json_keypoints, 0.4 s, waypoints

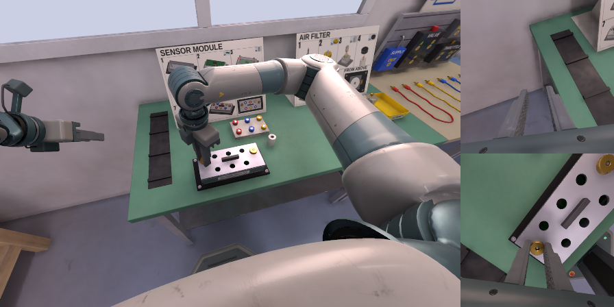R 453 -23 916, 0 0 -100, -88 -47 0, 24. L 588 299 981, 60 -14 -79, -23 -97 1, 34. Camera 126 -19 1372, 57 -17 -80, -28 -96 0
{"right": {"points": [453.1, -23.1, 1036.3, 473.0, -12.1, 916.4, 433.8, -33.2, 916.2]}, "left": {"points": [516.3, 316.4, 1076.2, 581.8, 272.8, 981.6, 594.0, 325.2, 981.2]}}

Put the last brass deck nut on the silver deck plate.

{"right": {"points": [452.6, -22.1, 1035.6, 462.2, -17.8, 915.7, 444.0, -26.9, 915.6]}, "left": {"points": [516.5, 316.4, 1076.0, 581.9, 272.8, 981.4, 594.1, 325.2, 981.0]}}
